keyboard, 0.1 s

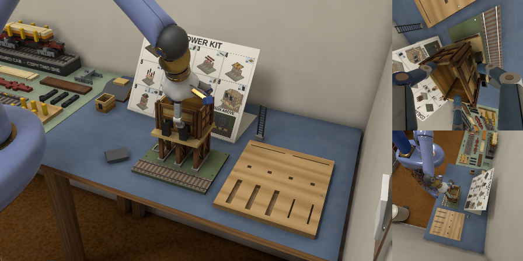R -20 545 917, 11 89 44, -94 23 -23, 87, tips 0 -54 146, 42 25 146, -45 26 147. Base. Camera 733, 1 56 83, 100 -1 0

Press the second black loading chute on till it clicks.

> z2
